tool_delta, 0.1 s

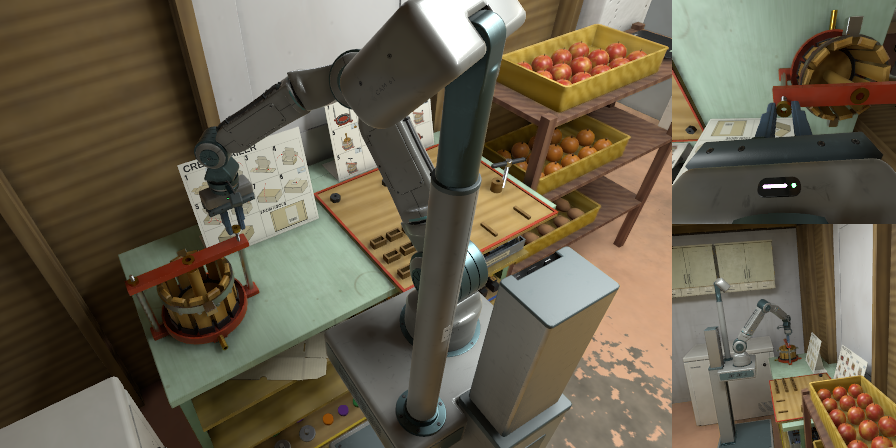R -277 763 846, 0 100 0, -84 0 -55, 21. Base. Camera 1005, -3 67 74, 100 5 0

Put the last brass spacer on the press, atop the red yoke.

R500500504500499500479 B500500500
